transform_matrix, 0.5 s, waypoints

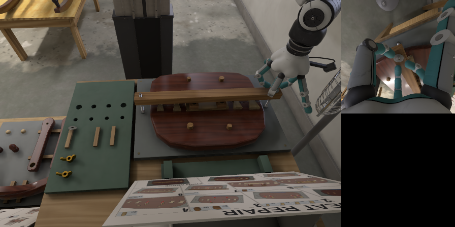R 500 435 947, -1 -1 -100, 23 -97 1, 32, tips 0 -24 132, 110 -36 132, 14 20 132, -14 19 132, -112 -36 130. Base. Camera 958 70 1435, -61 4 -79, 6 100 1
matrix: 0.974 0.226 -0.008 0.500 0.226 -0.974 -0.008 0.435 -0.010 0.006 -1.000 0.947; gripper: 0.032; thumb: 0.000 -0.024 0.132; index: 0.110 -0.036 0.132; middle: 0.014 0.020 0.132; ring: -0.014 0.019 0.132; little: -0.112 -0.036 0.130
base: 0.000 0.000 0.000

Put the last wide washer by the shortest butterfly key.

matrix: 0.974 0.226 -0.009 0.500 0.226 -0.974 -0.008 0.435 -0.010 0.006 -1.000 0.965; index: 0.114 -0.037 0.128; ring: -0.015 0.019 0.132
